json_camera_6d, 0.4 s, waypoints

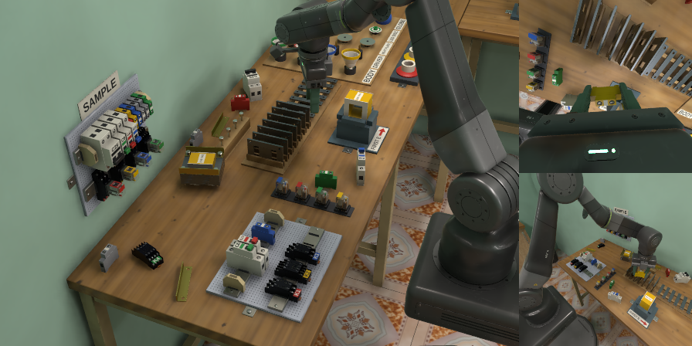R 131 -177 1656, 4 77 63, -10 -63 77, 51. Base. Camera 1058, -3 -78 -63
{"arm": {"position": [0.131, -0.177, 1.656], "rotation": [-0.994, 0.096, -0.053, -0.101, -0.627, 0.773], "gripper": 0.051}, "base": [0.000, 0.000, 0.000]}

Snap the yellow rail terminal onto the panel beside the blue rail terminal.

{"arm": {"position": [0.081, -0.093, 1.553], "rotation": [-0.885, 0.323, -0.336, -0.464, -0.548, 0.696], "gripper": 0.041}, "base": [0.000, 0.000, 0.000]}
